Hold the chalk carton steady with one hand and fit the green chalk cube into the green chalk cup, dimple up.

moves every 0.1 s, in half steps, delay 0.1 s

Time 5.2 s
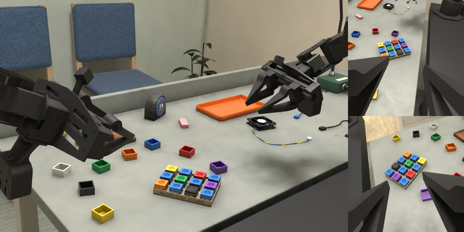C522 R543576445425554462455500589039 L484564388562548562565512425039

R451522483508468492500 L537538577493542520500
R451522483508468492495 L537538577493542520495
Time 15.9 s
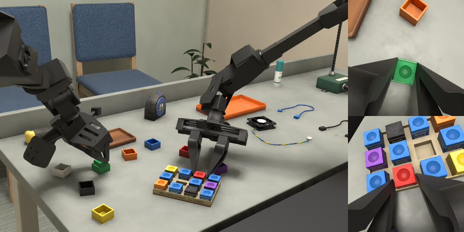C522 R520611437480577439408506538025 L468607447537586537574497433021

hold
R502506501502498500500 L502500500500500500513
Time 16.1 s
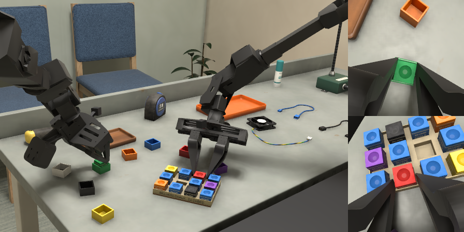C522 R520611437480577439408506538025 L468607447537585537574497433021

R500500502 L502492500502500500500
L502462508508500500500
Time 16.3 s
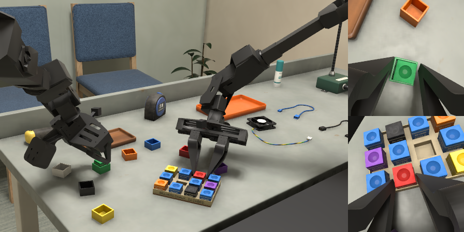C522 R520611437480577439408506538025 L468608447537585537574497433034

R499494502 L502428518515502501500
R494474501501500504500 L503418520516500500500
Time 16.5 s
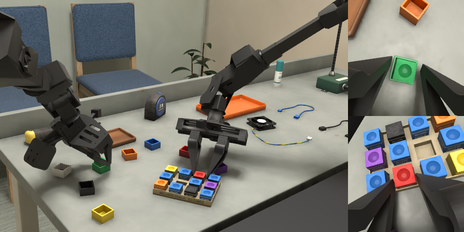C522 R520611437480577439408506538025 L468608447537585537574497433034

R490452502502500510500 L503412520
R484434504503500512500 L502404518
